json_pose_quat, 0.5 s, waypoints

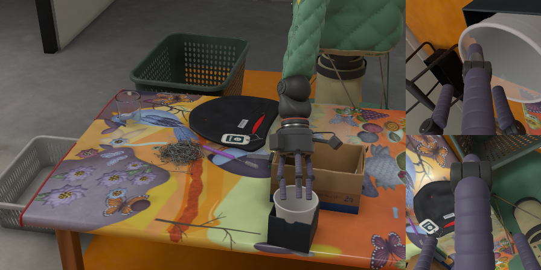R 488 84 364, 0 0 -100, 0 -100 0, 102. L 104 854 133, -12 65 -75, 13 -74 -66, 53. Camera 89 1909 911, 18 -84 -51, -98 -20 -2
{"right": {"position": [0.488, 0.084, 0.364], "rotation": [0.001, 1.000, 0.000, -0.001], "gripper": 0.102}, "left": {"position": [0.104, 0.854, 0.133], "rotation": [0.349, -0.933, -0.081, 0.033], "gripper": 0.053}}

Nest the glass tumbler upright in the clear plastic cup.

{"right": {"rotation": [0.000, 1.000, 0.000, 0.000]}, "left": {"position": [0.169, 0.786, 0.193], "rotation": [0.320, -0.947, -0.027, 0.025], "gripper": 0.014}}
